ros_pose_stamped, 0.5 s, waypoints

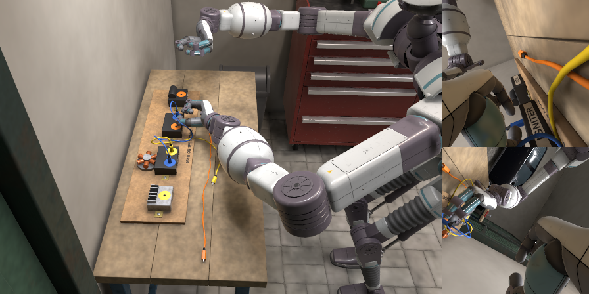R 822 -246 247, 74 67 5, -67 74 9, 11, tips 24 36 133, 26 81 135, 9 54 93. L 831 -117 65, 93 -27 -24, 27 96 -4, 11, tips 24 -36 133, 26 -80 135, 9 -54 92. Base. Camera 657 1020 972, 1 -73 -68, -100 -3 1
right_pose: {position: {x: 0.8225, y: -0.2464, z: 0.2472}, orientation: {x: -0.216, y: 0.653, z: 0.292, w: 0.664}}
right_gripper: {position: 0.0105}
right_thumb: {thumb_x: 0.0242, thumb_y: 0.0365, thumb_z: 0.1334}
right_index: {index_x: 0.0258, index_y: 0.0807, index_z: 0.1352}
right_middle: {middle_x: 0.0086, middle_y: 0.0542, middle_z: 0.0927}
left_pose: {position: {x: 0.8306, y: -0.1166, z: 0.0648}, orientation: {x: 0.093, y: 0.782, z: -0.099, w: 0.608}}
left_gripper: {position: 0.0105}
left_thumb: {thumb_x: 0.0240, thumb_y: -0.0363, thumb_z: 0.1335}
left_index: {index_x: 0.0262, index_y: -0.0802, index_z: 0.1353}
left_middle: {middle_x: 0.0088, middle_y: -0.0543, middle_z: 0.0924}
base: {forward: 0.0000, left: 0.0000, turn_left: 0.000}

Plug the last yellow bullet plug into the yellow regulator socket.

right_pose: {position: {x: 0.7948, y: -0.1735, z: 0.2212}, orientation: {x: -0.035, y: 0.764, z: 0.337, w: 0.550}}
right_thumb: {thumb_x: 0.0239, thumb_y: 0.0364, thumb_z: 0.1336}
right_index: {index_x: 0.0253, index_y: 0.0814, index_z: 0.1354}
right_middle: {middle_x: 0.0086, middle_y: 0.0542, middle_z: 0.0929}
left_pose: {position: {x: 0.7433, y: -0.0710, z: 0.1405}, orientation: {x: 0.101, y: 0.777, z: -0.110, w: 0.611}}
left_gripper: {position: 0.0111}
left_thumb: {thumb_x: 0.0241, thumb_y: -0.0360, thumb_z: 0.1331}
left_index: {index_x: 0.0262, index_y: -0.0800, index_z: 0.1353}
left_middle: {middle_x: 0.0088, middle_y: -0.0543, middle_z: 0.0925}
base: {forward: 0.0000, left: 0.0001, turn_left: 0.000}
